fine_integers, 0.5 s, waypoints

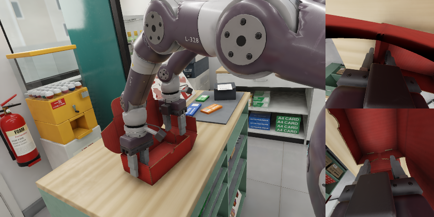R 574 -52 73, 1 0 -100, 100 3 1, 59. L 560 154 32, -1 14 -99, 3 -99 -14, 34. Base. Camera 117 446 432, 66 -65 -37, -73 -67 -14
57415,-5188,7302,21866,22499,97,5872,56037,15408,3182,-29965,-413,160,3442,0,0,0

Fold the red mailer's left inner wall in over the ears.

57284,-5267,6329,21910,22546,-83,5949,56094,16402,2829,-29779,-412,124,1635,-2,-6,-6
